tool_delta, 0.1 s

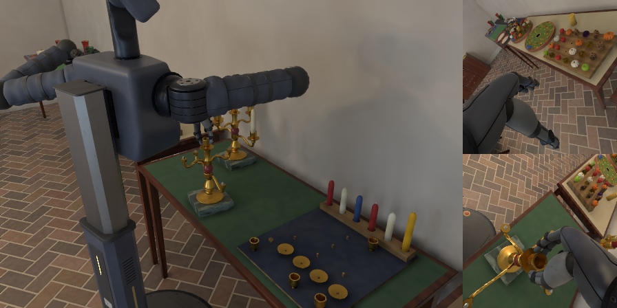R -111 597 1301, 19 96 -18, -70 26 67, 34, tips 14 22 125, 24 71 126, 6 70 125, -10 41 60, -22 40 55. L -642 466 1567, 0 100 0, 19 0 -98, 96, tips 15 12 123, 21 -106 124, 4 -106 125, -13 -107 122, -28 -104 102. Camera 889, -1 45 89, 100 3 0

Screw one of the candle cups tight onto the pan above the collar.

R499500499500486449501t500501500i500499500m501500500r500498503l501499503 L500500500
